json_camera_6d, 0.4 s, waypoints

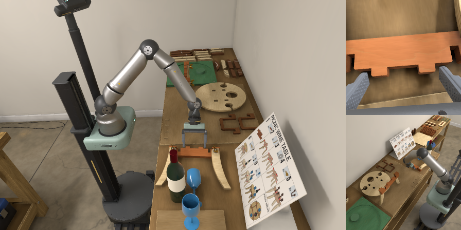R 117 163 1233, 1 99 14, -99 -1 13, 103. Base. Camera 929, -8 -78 -62
{"arm": {"position": [0.117, 0.163, 1.233], "rotation": [-0.134, 0.144, -0.980, -0.991, -0.010, 0.134], "gripper": 0.103}, "base": [0.000, 0.000, 0.000]}

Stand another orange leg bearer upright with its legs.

{"arm": {"position": [0.116, 0.171, 1.234], "rotation": [-0.139, 0.146, -0.980, -0.990, -0.012, 0.138], "gripper": 0.103}, "base": [0.000, 0.000, 0.000]}
